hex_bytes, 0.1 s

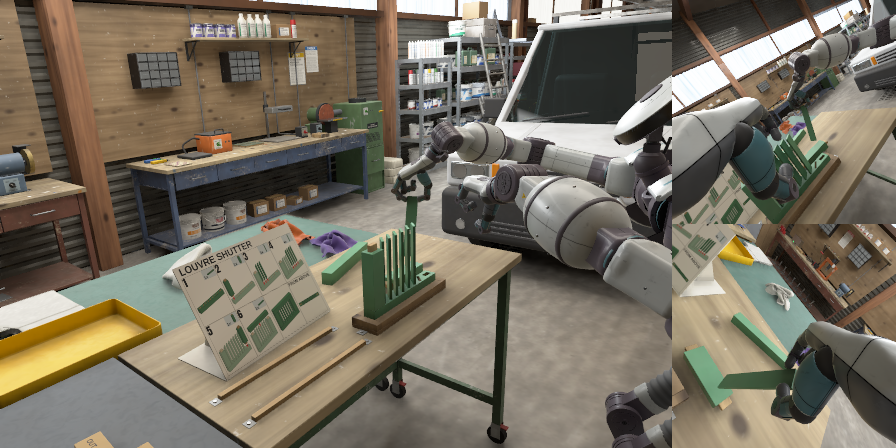R 242 457 1688, 2 99 11, -96 -1 28, 18, tips 25 31 134, 25 83 136, 9 56 78. L 324 383 1223, -16 87 47, 30 50 -81, 29, tips 24 -24 133, 24 -92 135, 9 -54 92. Base. Camera 708, -2 30 95, 100 6 0

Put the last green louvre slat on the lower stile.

85D7E27DC7E27CF716F9F8008137FA8007ED7F9800800800800800800800800800C0F800800800800800800800800800800800800
